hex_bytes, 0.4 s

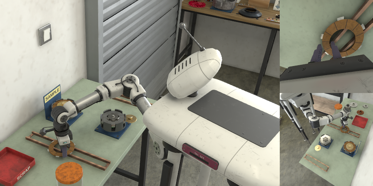R -298 1171 1249, 1 100 0, -39 0 92, 30. Base. Camera 1202, 3 55 84, 100 -6 0

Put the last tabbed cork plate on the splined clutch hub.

800804829800800800FFF800800800
